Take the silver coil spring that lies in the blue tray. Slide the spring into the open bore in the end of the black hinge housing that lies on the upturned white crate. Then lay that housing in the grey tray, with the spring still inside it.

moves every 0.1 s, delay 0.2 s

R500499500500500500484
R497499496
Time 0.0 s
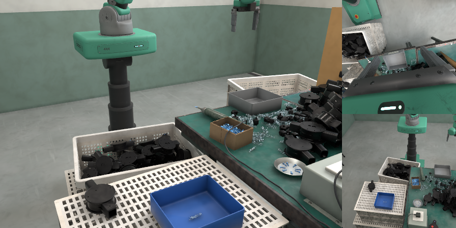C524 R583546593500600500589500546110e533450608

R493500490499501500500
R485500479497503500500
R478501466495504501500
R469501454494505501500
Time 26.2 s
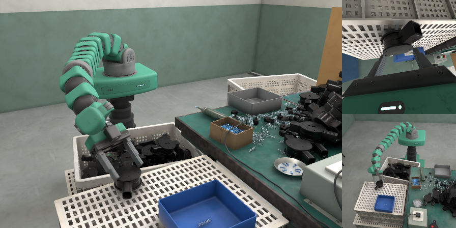C524 R472614414557565449566500575074e420567506

R498502500
R499503501500500500518
hold
hold
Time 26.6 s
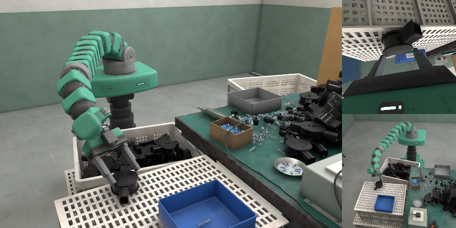C524 R470617414557564449566500575074e419568506

hold
hold
R500499500
hold
hold
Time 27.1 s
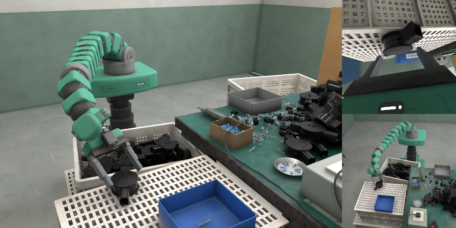C524 R470617414557564449566500575092e419568506

hold
R500493501
R502487500500501500500
R510481499499502499500
R521479498498504498500
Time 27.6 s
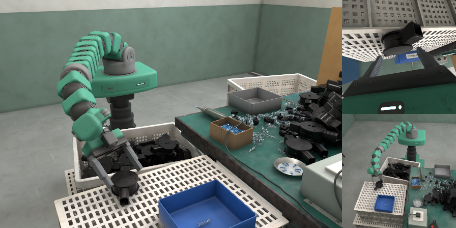C524 R470617414557564449566500575092e419568506

R537479497496506497500
R551481495494508496460
R560485493492510495460
R564488493492511494460
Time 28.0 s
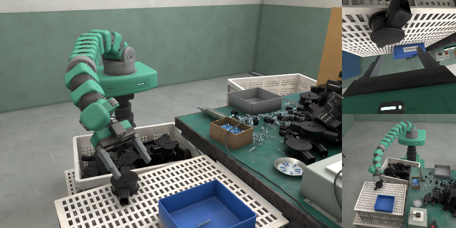C524 R479609413556561444570501571092e425561507

R567489493491511493460
R565490493491512493472
R556490494492510494500
R548491496493508496500e552501504
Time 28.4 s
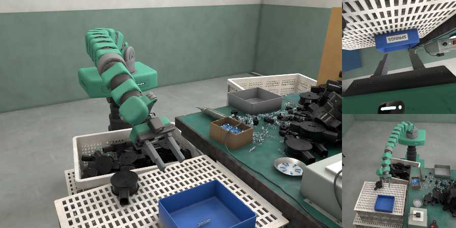C524 R505605409552550430580501560051e447557509

R534493497495507497500e541502505
R527493498496505497500e533500503
R514495499497503498500e521498503
R506497500e510499501
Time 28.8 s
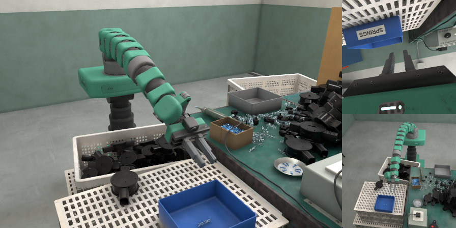C524 R525602407546540421586501550024e468558510

Re503500501
hold
hold
R500500499
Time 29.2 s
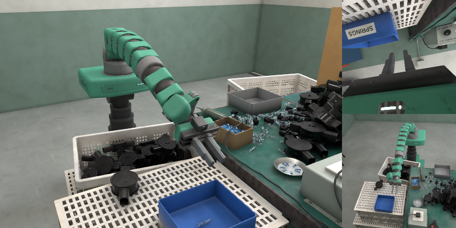C524 R529601406545537419588500548024e474557511

R502504496
R504509493
R506513491
R505517490
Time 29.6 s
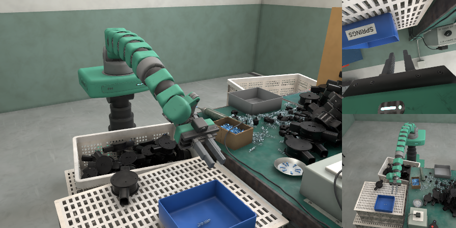C524 R529602405545537419588500548024e474559510

R505520492
R502513495e506535500
R500508498e502522500
R499503500e501512499
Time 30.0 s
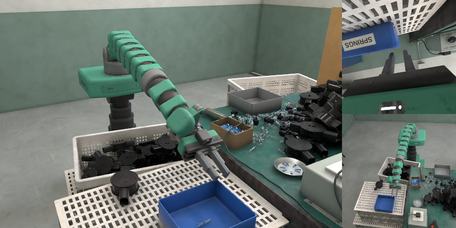C524 R532609401545538419587500548024e479572509

Re500505499
hold
R499498500500501500476
hold
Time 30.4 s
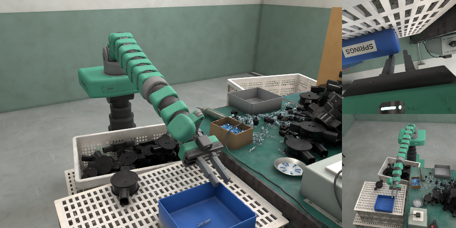C524 R532612401545537419588500548024e479579509

hold
R500497501
hold
hold
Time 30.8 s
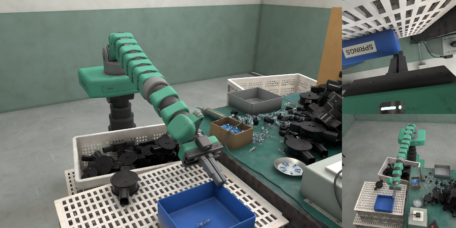C524 R532612400544537418588500548002e480579509

hold
R500498503
R499498506
R497497513
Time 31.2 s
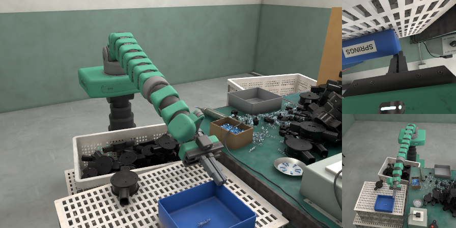C524 R532612401544537418588500548002e480578509

R496497520
R494496528
R493497533
R492498537501499499500
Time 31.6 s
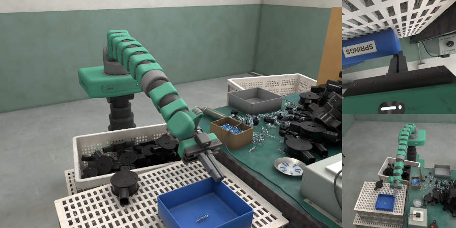C524 R531612405544537418588500547002e477567510

R492497538
R493499541e494482529
R493498540e499483530
R494499540e504485533
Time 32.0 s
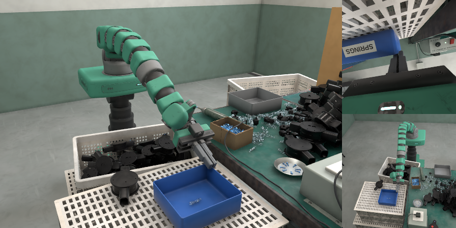C524 R528612420544537418588500547002e471557519

R494499539501499500500e508486535
R494499538e515486535
R494500535e525486533
R495499534e531486532
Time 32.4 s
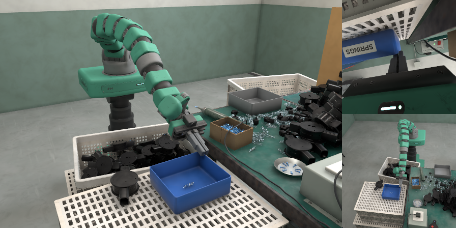C524 R524612437544537418588500548002e473550534

R496498534e534486531
R496498532e530488527
R498499527e524489520
R500500519e516492511
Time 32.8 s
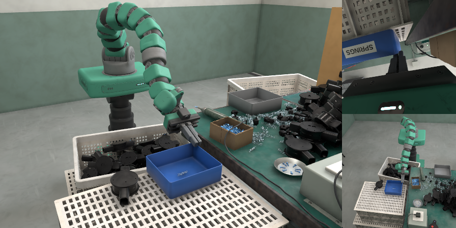C524 R520612451545537419587500549002e484545547

R502500513500501500516e512494506
R502499507e506498503
R503499503501500500500
hold
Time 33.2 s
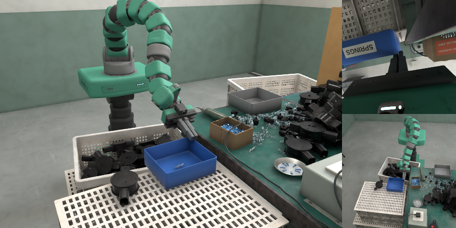C524 R518612460544536418588501548002e491541553

hold
hold
hold
hold
hold
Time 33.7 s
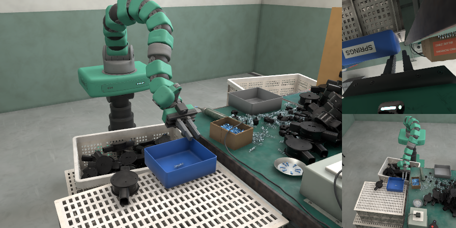C524 R519612461544537418588500548018e491541553

R500495501502501501522
R499491501504504503500
R498484500508508504500
R497480499512511504500
R496477499516515503500
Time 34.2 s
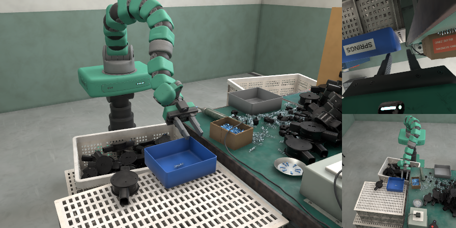C524 R519610461540542418590501544040e492538554

R495477500518519502500
R495477500517521500500
R496477501517522499500
R496479502516523499500e497486493
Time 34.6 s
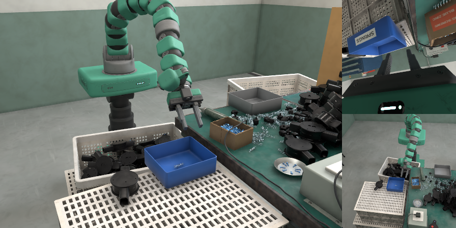C524 R517601460520561423597496522040e494523555

R496478501515524500500e496486482
R494476499514525500500e496487474
R493475497512525500500e498491470
R494481496511525497500e499497467
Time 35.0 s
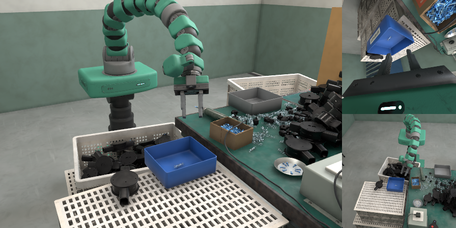C524 R516593460497576436599493487040e494516553

R495485493511524494500e495504466
R496492490510521489500e488511465
R498497487509519485500e484514465
R498500485509518482500
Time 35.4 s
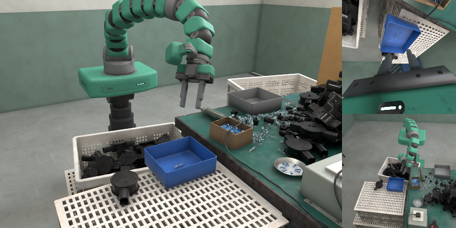C524 R514585459483586453588492453040e493514540

R500505485510518481500
R499512485509517483500
R500522488508514486500
R500533489507512489500
